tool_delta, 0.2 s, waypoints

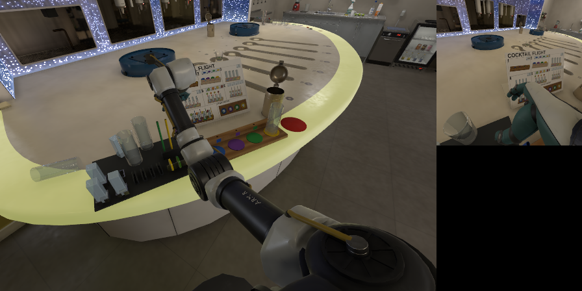R -193 366 663, -49 87 9, 19 1 98, 76, tips 15 1 124, 24 92 126, 7 92 125, -10 40 66, -22 39 60. Base. Head -35 41. Camera 595, 0 67 74, 100 0 0

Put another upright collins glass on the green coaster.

R549479530503500494501t500499500i500500500m500500500r500500500l501501500 B500500500 E501500
